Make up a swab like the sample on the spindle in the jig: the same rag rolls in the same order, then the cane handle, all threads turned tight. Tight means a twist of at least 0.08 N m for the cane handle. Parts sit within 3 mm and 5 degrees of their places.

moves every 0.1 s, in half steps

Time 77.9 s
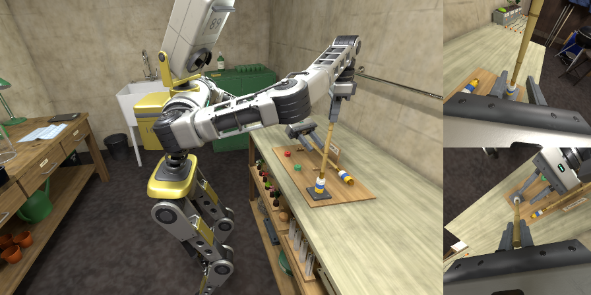C530 R582574417500600500533500595013e532539369 L577606429534542416407500463040e517599532

R500500500502614500500 L484478542
R500500500502614500500 L488486530
R500500500502614500500 L494492516
R500500502502614500500
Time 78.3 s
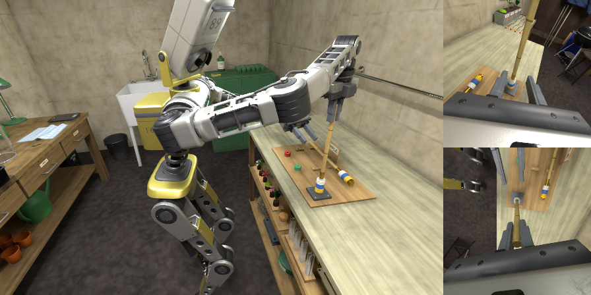C530 R582574417500600499593500536013e532538369 L574602436534542416407500463040e513596538

R502500502502614500500
R502500502502614500500
R500500502502614498500
R500500500502614498500
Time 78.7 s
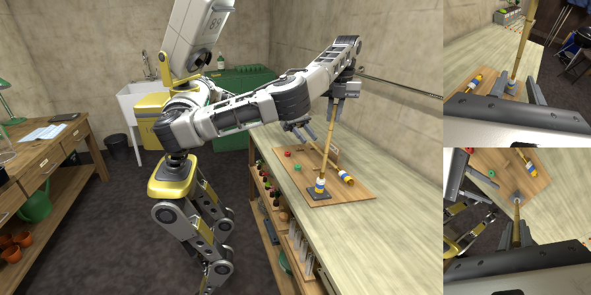C530 R582574417499600499583500444013e531537370 L574602436534542416407500463040e513596538

R502500500502614498500
R502500500502616498500e496488496
R502500502500614498500
R502500500500614498500
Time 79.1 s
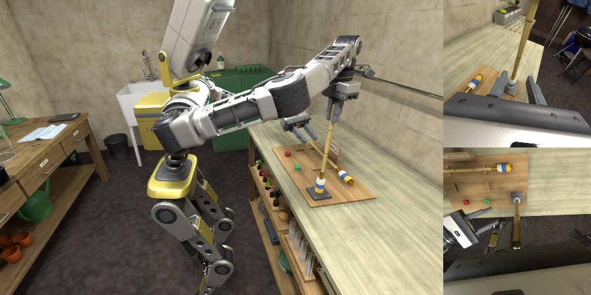C530 R582574417499600500510500401013e531535370 L574602436534542416407500463040e514596538

R502500500500614498500
R502500500500614498500
R502500500500614498500
R502500500500614498500
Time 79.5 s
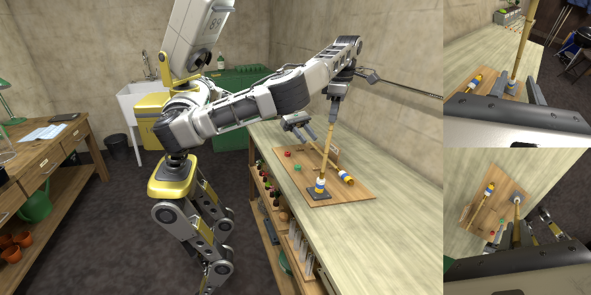C530 R582574417499600500439499421013e530534370 L575602436534542416407500463040e514596538

R502500500500614498500
R500500500500614498500
R500500500498616498500
R502500500500608500500
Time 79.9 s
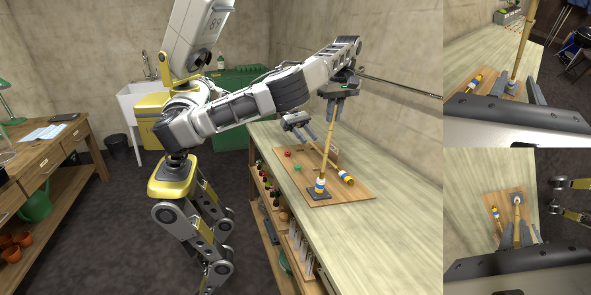C530 R582574418500600500400500496013e530532369 L575602436534542416407500463040e514596538

R502500500500566500500
hold
R500500500500504498500
hold
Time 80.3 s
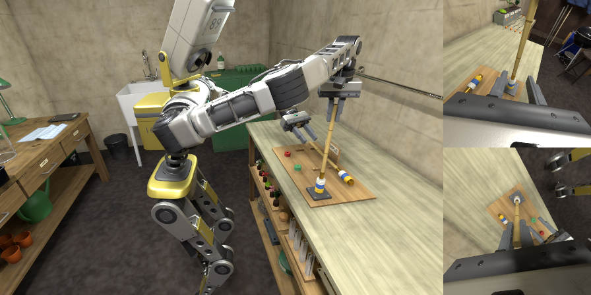C530 R582574418500600500403500525013e529531369 L575602436534542416407500463040e514596538

hold
R502500500500498500511
R500500500500490500500
R500500500500450498500
